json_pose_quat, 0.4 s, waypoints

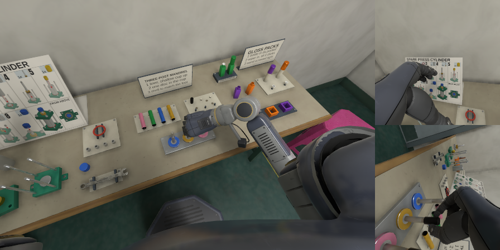R 396 -100 99, 55 21 -81, -27 96 6, 6, tips 15 32 125, 16 62 126, 6 44 65, -10 42 57, -22 41 52. L 365 323 407, 45 -25 -86, -76 -61 -22, 96, tips 15 12 123, 21 -106 124, 4 -106 125, -13 -107 122, -28 -104 102. Base. Head -14 59. Camera 98 -16 636, 50 -13 -86, -25 -97 0
{"right": {"position": [0.396, -0.100, 0.099], "rotation": [0.303, -0.123, 0.942, 0.072], "gripper": 0.006, "thumb": [0.015, 0.032, 0.125], "index": [0.016, 0.062, 0.126], "middle": [0.006, 0.044, 0.065], "ring": [-0.010, 0.042, 0.057], "little": [-0.022, 0.041, 0.052]}, "left": {"position": [0.365, 0.323, 0.407], "rotation": [0.009, 0.855, -0.444, 0.267], "gripper": 0.096, "thumb": [0.015, 0.012, 0.123], "index": [0.021, -0.106, 0.124], "middle": [0.004, -0.106, 0.125], "ring": [-0.013, -0.107, 0.122], "little": [-0.028, -0.104, 0.102]}, "base": [0.000, 0.000, 0.000], "head": [-0.253, 1.027]}

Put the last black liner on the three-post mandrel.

{"right": {"position": [0.402, -0.102, 0.107], "gripper": 0.015, "thumb": [0.015, 0.025, 0.125], "index": [0.015, 0.069, 0.126], "middle": [0.006, 0.043, 0.072], "ring": [-0.010, 0.041, 0.064], "little": [-0.021, 0.039, 0.056]}, "left": {"position": [0.365, 0.322, 0.407]}, "head": [-0.251, 1.026]}
